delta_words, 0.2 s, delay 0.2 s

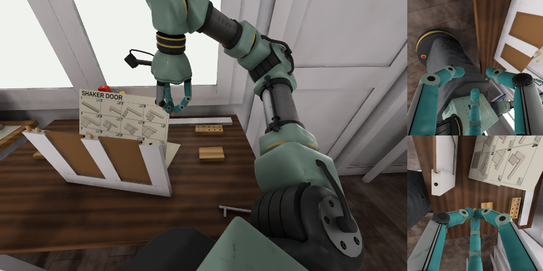R -89 205 390, -13 98 12, 49 -4 87, 3, tips 0 -11 145, 6 3 145, -9 6 146. L -444 215 -40, 38 82 43, -40 -27 87, 46, tips 0 31 146, 27 -15 146, -27 -16 146. Base. Head -48 38. Camera 513, 0 62 79, 100 0 0

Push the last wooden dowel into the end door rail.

R left 53 down 23 near 79 tipnear 5 ccw 20 tipright 9 close 3t500505498i494498497m507496496 L left 1 tipaway 0 close 1t500501500i500500500m500500500 B500500500 E501500
